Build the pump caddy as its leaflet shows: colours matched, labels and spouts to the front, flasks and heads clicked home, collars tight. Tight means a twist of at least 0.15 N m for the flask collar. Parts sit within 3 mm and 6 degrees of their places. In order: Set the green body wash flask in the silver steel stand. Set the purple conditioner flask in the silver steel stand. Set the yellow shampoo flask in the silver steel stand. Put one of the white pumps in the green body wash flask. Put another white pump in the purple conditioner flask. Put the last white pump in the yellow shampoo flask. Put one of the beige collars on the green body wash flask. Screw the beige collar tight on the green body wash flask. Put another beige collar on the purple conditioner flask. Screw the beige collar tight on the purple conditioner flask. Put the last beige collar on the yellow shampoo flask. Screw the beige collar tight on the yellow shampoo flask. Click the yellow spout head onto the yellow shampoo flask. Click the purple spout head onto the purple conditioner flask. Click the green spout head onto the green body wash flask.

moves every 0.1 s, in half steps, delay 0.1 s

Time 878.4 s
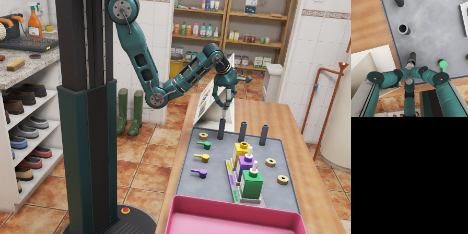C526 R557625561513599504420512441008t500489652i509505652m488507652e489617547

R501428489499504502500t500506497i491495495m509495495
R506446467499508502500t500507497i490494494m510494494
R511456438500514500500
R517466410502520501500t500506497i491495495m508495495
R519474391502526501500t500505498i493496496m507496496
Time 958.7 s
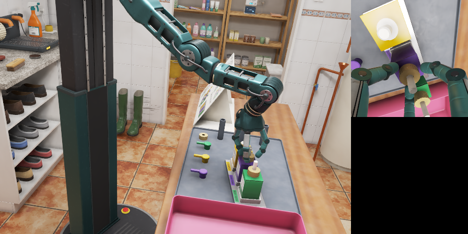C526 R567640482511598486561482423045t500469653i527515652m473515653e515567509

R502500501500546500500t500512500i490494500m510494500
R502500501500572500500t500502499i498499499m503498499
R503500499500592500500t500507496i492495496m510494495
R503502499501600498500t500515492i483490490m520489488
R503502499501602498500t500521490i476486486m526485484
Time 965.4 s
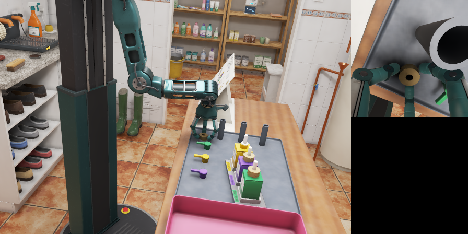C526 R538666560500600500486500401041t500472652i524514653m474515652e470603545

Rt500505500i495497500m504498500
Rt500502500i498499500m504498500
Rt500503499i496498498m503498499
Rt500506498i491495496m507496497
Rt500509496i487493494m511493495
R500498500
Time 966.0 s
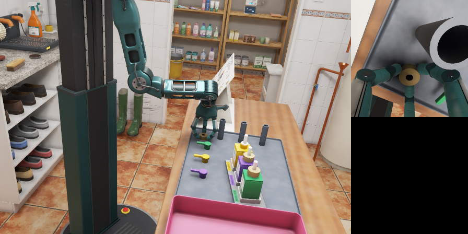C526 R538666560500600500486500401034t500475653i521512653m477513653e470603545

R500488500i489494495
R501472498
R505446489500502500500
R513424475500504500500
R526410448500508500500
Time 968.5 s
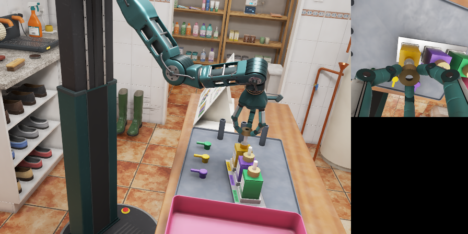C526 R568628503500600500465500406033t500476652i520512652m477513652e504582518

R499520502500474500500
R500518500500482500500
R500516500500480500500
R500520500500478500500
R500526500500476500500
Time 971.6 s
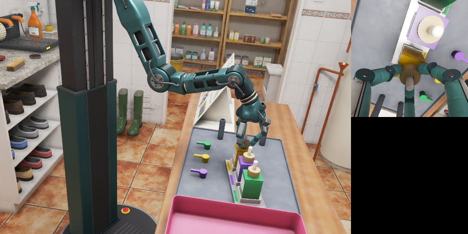C526 R567639503500600500401500517036t500475652i523513653m476514653e490595530

R500502500505428503500t500495500i505503500m496502500
R503500499506408505500m498501500
R503502499507404508500
R503500499505402507500t500499500
R500500500504402505500
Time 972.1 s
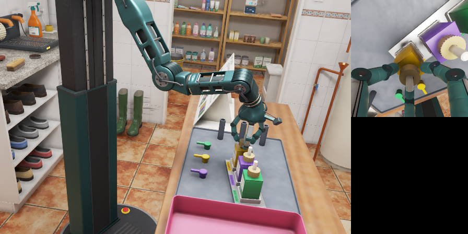C526 R568640503495600502410496457045t500470652i527516653m473516652e496590523

R500498500504402502500
R501498503502404501500t500499500
R501498503500404500500
R500500500500404500500
R500500500500402500500
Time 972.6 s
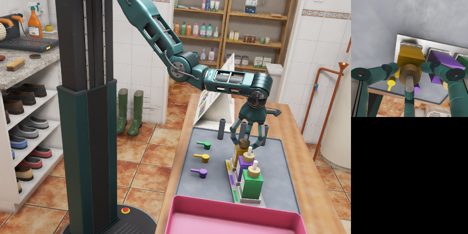C526 R567640503492600498475496403047t500469652i528516653m473516652e509578517

R501500503500408500500
R501498503500442500500
R499498502500478500500
hold
hold
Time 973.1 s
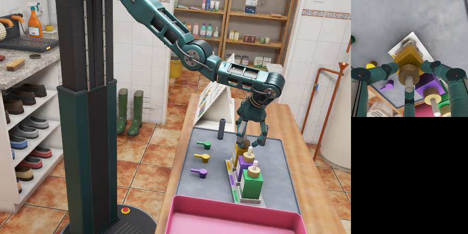C526 R568640503495600494535496406047t500469652i528516653m473516652e517568517

hold
hold
R502500501500508500500t500505500i494497499m505497500
R502500501500520500500t500510500i489494499m509495500
R501502498500546500500t500511500i489494499m510494500
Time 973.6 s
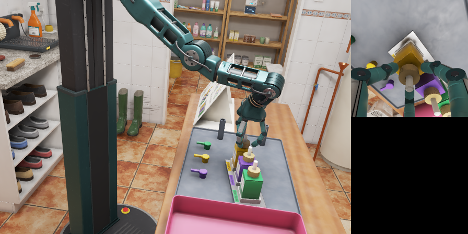C526 R568640503495600494533496406045t500469652i527515653m474515652e517569517

R499502497500572500500t500499500i499500499m501499499
R499500497500588500500t500501498i498499498m505497497
R501502498500596500500t500505496i493496495m509495494
R500502500500598500500t500507497i492495496m509494495
R500500500501596498500
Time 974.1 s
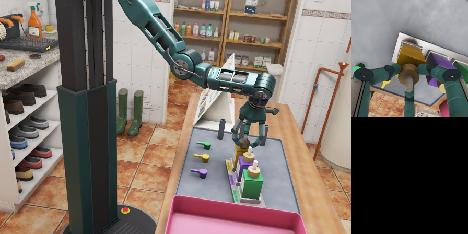C526 R567640503491600498471495404034t500474652i521512651m478513652e509578517

R500498500501596498500
R500500500500598500500
R500500500500598500500
R500500500500598500500
R499500502498596499500
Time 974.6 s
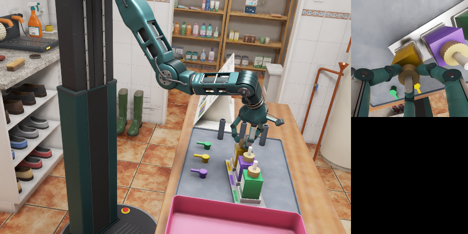C526 R567640503493600506408496460034t500475651i521512651m478513652e497589523

R501500503498590499500
R502498501498558499500
R502498501500524500500
hold
hold
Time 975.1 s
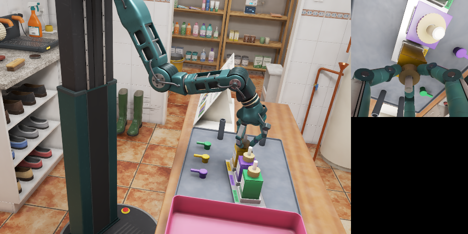C526 R567640503498600508402496520034t500475651i521512651m478513651e492594528

R502500501499496502500t500504499i494496498m506496498
R502500501499494502500t500501499i498499499m502499499
R502500501500492500500t500499500i501500500m499500500
R502500501500486500500t500498500i501501500
R502500501499456502500t500498500i501501500m499501500
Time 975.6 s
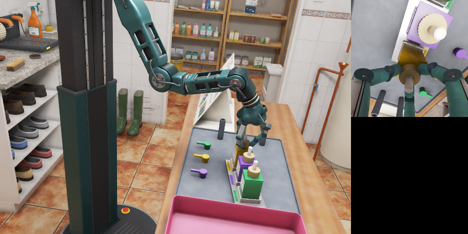C526 R567640503498600508402497517036t500474651i522513652m477513652e492594528

R500500500499426502500t500498500i501501500m498501500
R500500500500408500500
R500500500502404501500t500499500
R502500501502402501500t500498500i502501500
R502500501500402500500t500498501m499501500
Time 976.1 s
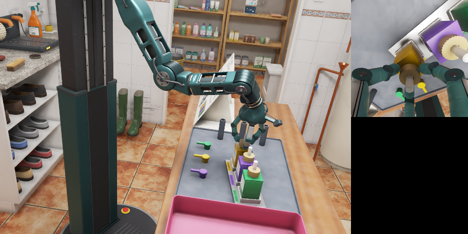C526 R567640503493600505410496457040t500472651i524514652m475514652e497589523

R500500500500402500500t500498501i502501501
R500498500500404500500t500498501m498501501
R502498501500404500500
R502500501500404500500i501500500
R499500502500402500500
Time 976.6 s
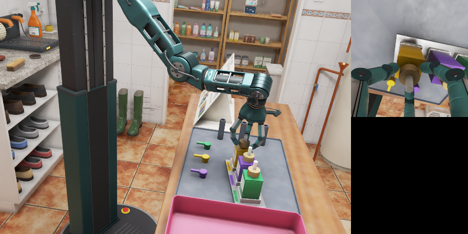C526 R567640503492600497475495403045t500469652i527515653m473516652e509578517

R499498502502408501500
R499498502502442501500
hold
hold
hold
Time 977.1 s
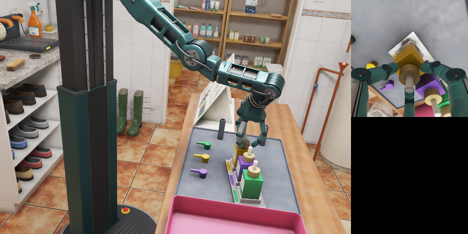C526 R567640503495600494535496406046t500469652i527516653m473516653e517568517

R501500498500500500500
Rt500503500i497499500m503498500
R502500501500508500500t500508500i493496500m508495500
R500500500498520499500t500512500i490494500m511494500
R501500498498546499500t500502500i497498499m504498499
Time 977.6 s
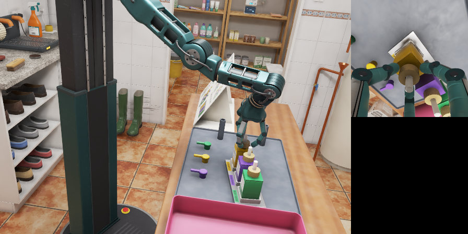C526 R568640503494600494533496406040t500472652i525514653m475514653e518568516

R501500498500572500500t500503498i495497497m507496496
R501502498500590500500t500507496i492495495m511494494
R501502498500596500500t500508496
R500500500501596498500
R500500500501596498500i493496497m510494495
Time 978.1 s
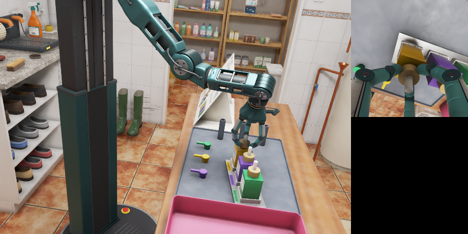C526 R568640503491600498471495404033t500475652i521512651m478513652e509578517

R500500500500598500500
R500500500500598500500
R500500500500596500500
R500500500500596500500
R500500500500598500500
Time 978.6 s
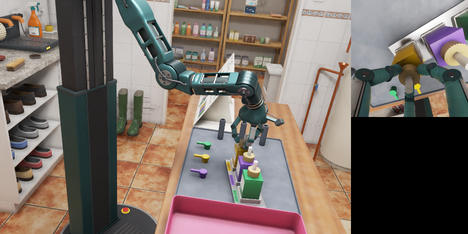C526 R567640503493600506405496468033t500475652i521512651m478513652e495591524

R500500500498592499500
R502498501498558499500
R502498501500522500500
R502500501
hold
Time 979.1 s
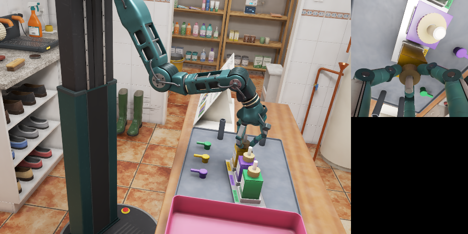C526 R567640503498600508402496520033t500475651i522512652m478513652e492594528

Rt500504499i494496498m507495497
R502498501500498500500t500501499i498499499m503498499
R502500501500494500500t500499500i501500500m499500500
R500500500500492500500t500499500m499501500
R500500500501484503500t500498500i501501500m498501500
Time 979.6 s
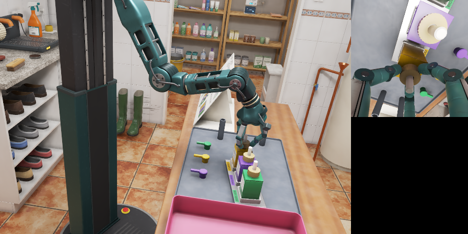C526 R568640503498600508402497518036t500475651i523513652m477513652e492594528

R500500500501456503500t500497500i502501500m498501500
R500502500500426500500t500497500m498501500
R500500500500410500500i502501500m498501500
R500500500500404500500t500498501i502501500m498501500
R502498501500402500500t500498501
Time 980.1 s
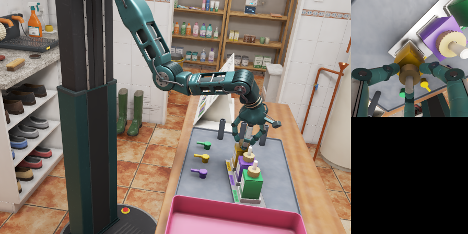C526 R567640503493600504410495457043t500471652i526515652m474515652e497589523

R502500501500402500500
R502500501500404500500t500499500
R499500502502404501500t500499500
R499500502502402501500i501500500
R502498501500402500500
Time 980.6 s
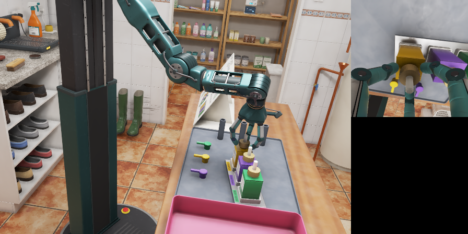C526 R567640503492600498466495406045t500469652i526515652m473515652e506581518

R502498501500404500500
R501498503500410500500
R499500502502442501500
R499500502500476500500
hold
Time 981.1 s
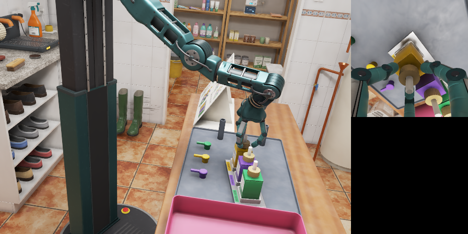C526 R567640503495600494534496406046t500469652i527516652m473515652e517568517

hold
R501500498500508500500t500503500i498499500m502499500
R501500498500520500500t500508500i493496500m507496500
R501500498500548500500t500512500i490494500m510494500
R500500500500574500500t500505500i495497500m504497500
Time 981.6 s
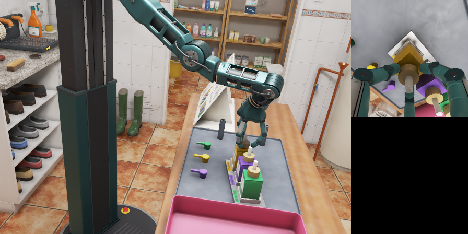C526 R567640503494600494519495402035t500474653i522513652m477513653e515571516

R501500498500588500500t500502498i498499498m504498497
R501502498500594500500t500505496i495497496m509495495
R501502498501598498500t500508496i492495495m511494494
R500500500501598498500t500508497i493496497m510494496
R500498500501598498500
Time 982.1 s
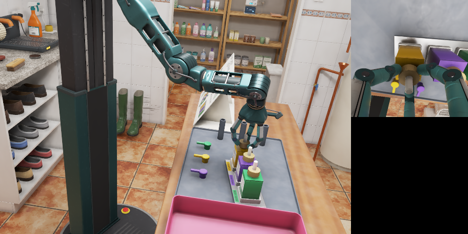C526 R567640503491600500448496415034t500475652i521512651m478513652e506581518

R500500500500598500500
R500500500500596500500
R500500500500596500500
R500500500500596500500
R500500500500590500500
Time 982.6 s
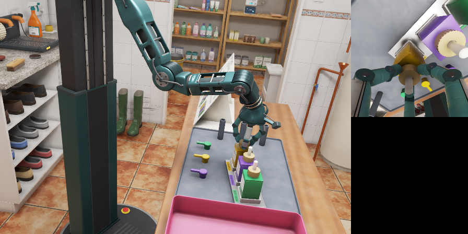C526 R567640503495600507401496485034t500475652i521512651m478513652e495591524

R502498501498560499500
hold
R502500501500504500500
hold
Rt500504498i494496497m507496496
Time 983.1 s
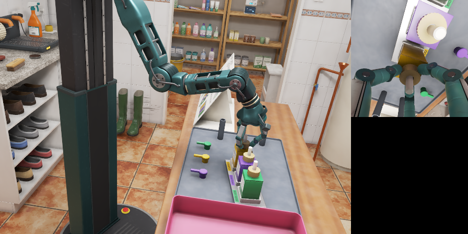C526 R567640503498600508402496520033t500476652i522513652m478513652e492594528

R500500500500496500500t500501499i498499499m503498499
R500500500499494502500t500499500i501500500m499500500
R500500500499492502500t500499500i501501500m499501500
R502500501502486501500t500498500i502501500m499501500
R500500500502458501500t500497500i502501500m498501500
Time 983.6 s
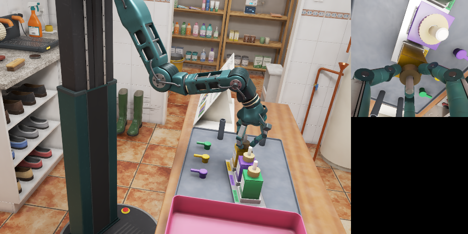C526 R567640503497600508401496516037t500474652i523514652m476514652e492593528

R500500500500426500500t500497500i503501500m497501500
R500500500500408500500t500497500i502501500
R500500500500404500500m498501500
R502500501500402500500t500498501
R502500501500402500500i501501501
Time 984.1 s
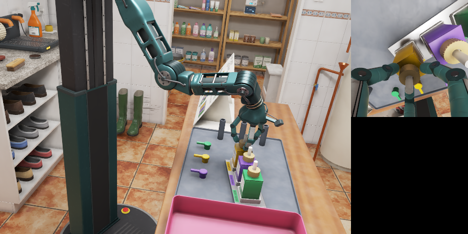C526 R567640503493600504414496449044t500470652i526515652m473515652e497589523

R502498501500404500500
R499498502502404501500
R499500502502402501500
R500500500500402500500
R502500501500404500500
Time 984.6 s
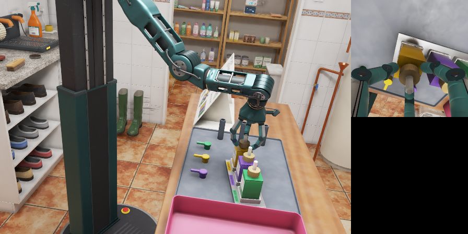C526 R567641503492600497484496401046t500469653i527516653m473516652e509578517

R501498503500410500500
R501498503500442500500
R499498502500476500500
hold
hold
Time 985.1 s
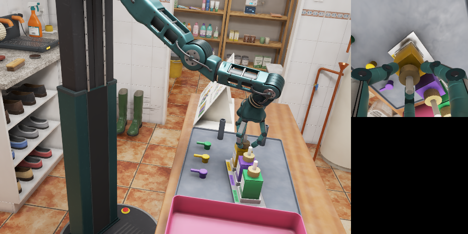C526 R567640503495600493535496407046t500469653i527516653m473516652e517568517

hold
hold
R503500499500508500500t500506500i495497500m505497500
R503500499500520500500t500512500i490494500m510494500
R501500498500548500500i489494500m510494500
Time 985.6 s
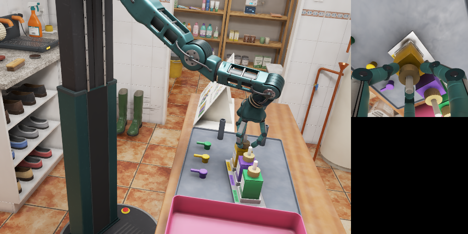C526 R568640503495600493531496405041t500472653i525515653m475514652e517568517

R498502499500572500500t500502498i497498498m503498498
R499502497500588500500t500505496i495497496m507496495
R501502498500596500500t500508495i491495494m511494493
R501500498501598498500m510494496
R500500500501598498500
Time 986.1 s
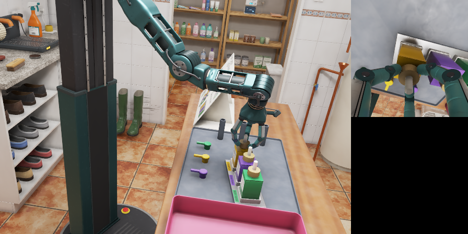C526 R568641503491600498463495407033t500475652i521512652m478513652e509578517

R500500500501598498500i493496497m510494496
R500500500500596500500
R500500500500596500500
R499500502500596500500
R499500502500598500500
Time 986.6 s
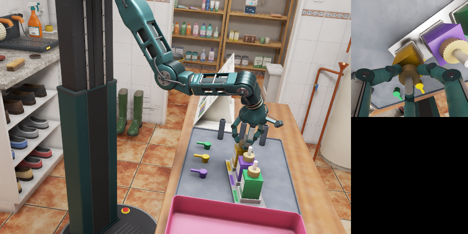C526 R567641503493600506405496468033t500475652i521512651m477513652e497589523

R499500502500592500500
R502500501498558499500
R502500501498522499500
hold
hold
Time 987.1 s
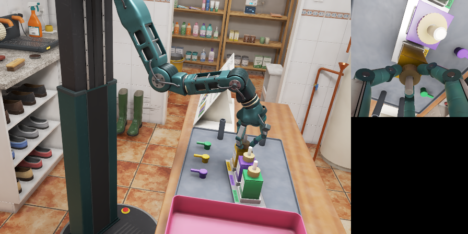C526 R567641503498600508402497520033t500476652i521512652m478513652e492594528

Rt500505499i493496498m507495497
R502500501499496502500t500501499i498499499m503498499
R502500501501492503500t500499500i501500500m499500500
R502500501501484503500t500499500m499501500
R500500500500456500500t500498500i501501500m498501500
R500500500500426500500t500497500i502501500m498501500
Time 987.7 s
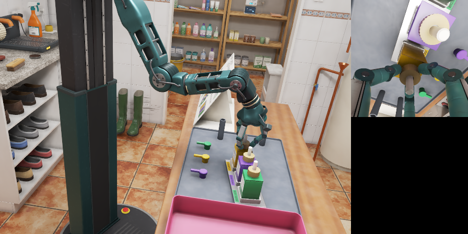C526 R568641503497600508401496515036t500475652i523513652m476514652e492593527

R500500500500408500500t500497500m498501500
R500500500500404500500i502501500m498501500
R501500503500402500500t500498500i502501500
R502500501500402500500t500498500m499501500
R502500501500402500500
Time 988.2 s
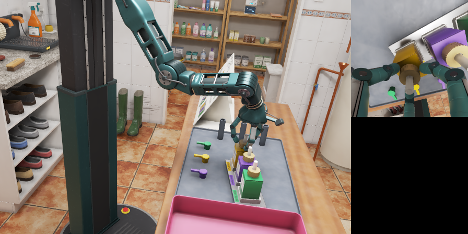C526 R567641503492600503419496442043t500471652i526515652m474515652e499588521

R500500500502402501500
R499498502502402501500
R500498500500404500500i501500500
R502500501500404500500t500499500
R501500503500410500500t500499501
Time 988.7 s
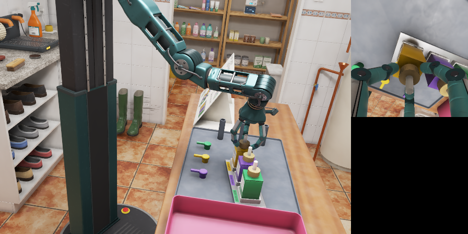C526 R567641503493600496492496400045t500470652i527515652m473515652e511575517

R499498502500442500500
R499498502500478500500
hold
hold
R501500498500508500500t500504500i498499500m502499500
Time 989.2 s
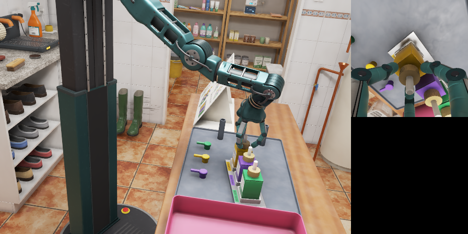C526 R567641503495600494535496406046t500468653i527516652m473515652e517568517

R501500498500520500500t500509500i493496500m507496500
R501500498500546500500t500512500i490494500m510494500
R500502500500572500500t500506500i491495500m509495500
R501502498500590500500t500503498i499499499m503499498
R501502498500596500500t500506496i495497496m507496495
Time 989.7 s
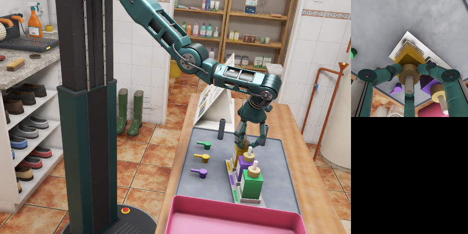C526 R568640503493600495505495400034t500475654i521512653m477513654e514573516

R501502498500598500500t500509495i491495494m511494493
R500502500500596500500m510494495
R500500500501596498500i492496497
R498500499501598498500t500508497
R498500499500598500500
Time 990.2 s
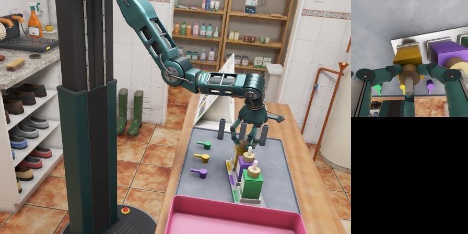C526 R568641503491600503428496431033t500476652i521512651m477513652e501585520

R500500500500598500500
R500500500500596500500
R499500502498590499500
R499500502498558499500
R502500501500524500500
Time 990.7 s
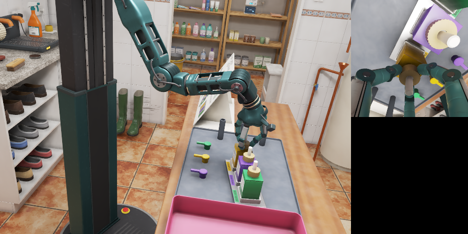C526 R567641503497600508401496509033t500476652i521512652m478513652e492593527

R502500501t500506498i493496497m508495497
Rt500504498i495497497m507496497
Rt500503499i495498498m506497498
R500500500500498500500t500501499i498499499m502499499
R500500500500496500500t500499500i500500501m499500500
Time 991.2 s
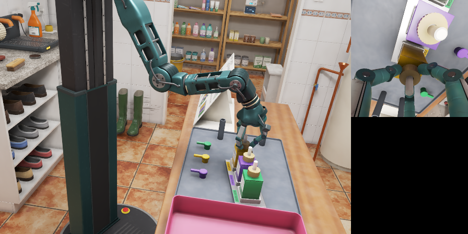C526 R567641503498600508402496520034t500476652i522513652m478513652e492594528

R500500500500492500500i501500500m499501500
R502500501500486500500t500499500i501501500m498501500
R500500500500458500500t500498500i502501500m498501500
R500500500499426502500t500496500i503502500m497502500
R502500501500408500500m499501500
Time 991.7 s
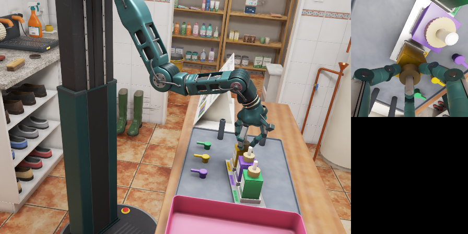C526 R567641503496600507400496498039t500473652i524514652m475514652e493593527

R502500501500404500500t500497500m499501500
R500500500500402500500
R500498500500402500500
R502498501502404501500t500499500
R502500501502404501500
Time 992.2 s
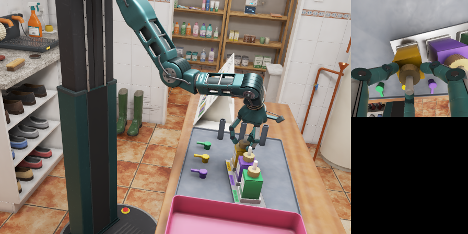C526 R567641503492600501437495423045t500469652i526515652m474515652e501586520

R502500501500402500500i501500500m499500500
R500500500500402500500
R499498502500404500500
R499498502500410500500
R499498502502442501500
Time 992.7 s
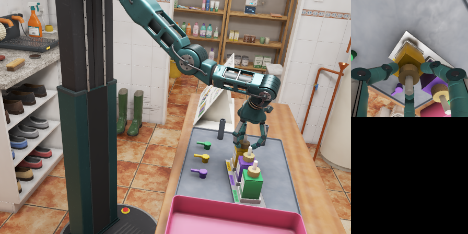C526 R567641503494600494517495402046t500469652i527516652m473516652e514572516

R502498501502476501500
R500500500
hold
R500500500500502500500t500502500i498499500m502499500
R500500500500508500500t500508500i493496500m507496500
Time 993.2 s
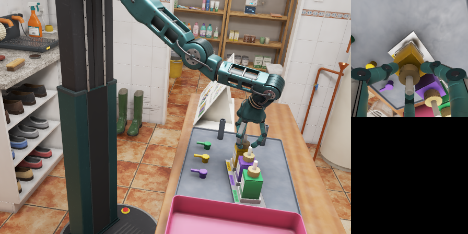C526 R567641503495600494535496406046t500469652i527516652m473516652e518567516

R500500500500520500500t500511500i490494500m510494500
R501500498498546499500t500506500i495497500m505497500
R501500498498572499500t500504498i494496497m507496497
R501502498500590500500t500511494i486492492m517490491
R501502498500596500500t500519490i477487485m525485484
